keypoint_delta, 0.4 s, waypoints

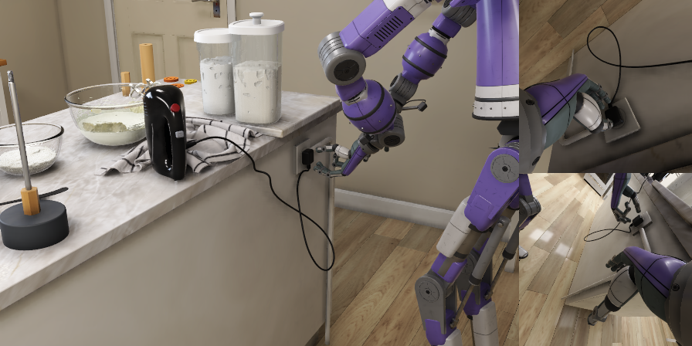R 352 654 1872, -12 99 12, -71 0 -70, 96, tips 16 -12 123, 21 106 124, 4 106 125, -13 107 122. L 157 587 1648, -86 0 50, -4 -100 -7, 32, tips 11 -26 124, 25 -76 127, 6 -71 126, -10 -40 66. Base. Camera 1346, -1 36 93, 100 2 0

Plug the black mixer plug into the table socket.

R501499499496501498503501504m500501500r500499500 L545477472500492501501508502t504507500i499502498m500496499r500500500 B499500500
